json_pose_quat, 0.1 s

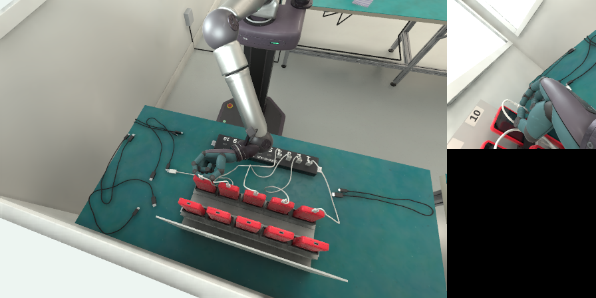R 757 -19 167, 98 -18 0, -18 -98 0, 0, tips 18 37 105, 18 56 110, 7 45 63, -10 43 56, -22 41 51. Base. Camera 918 137 754, -42 -18 -89, -29 96 -6
{"arm": {"position": [0.757, -0.019, 0.167], "rotation": [0.065, 0.704, -0.066, 0.704], "gripper": 0.000, "thumb": [0.018, 0.037, 0.105], "index": [0.018, 0.056, 0.110], "middle": [0.007, 0.045, 0.063], "ring": [-0.010, 0.043, 0.056], "little": [-0.022, 0.041, 0.051]}, "base": [0.000, 0.000, 0.000]}

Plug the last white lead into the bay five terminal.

{"arm": {"position": [0.756, -0.036, 0.167], "thumb": [0.020, 0.054, 0.095], "index": [0.023, 0.037, 0.095], "middle": [0.006, 0.045, 0.063], "ring": [-0.010, 0.043, 0.057]}, "base": [0.002, 0.010, 0.000]}
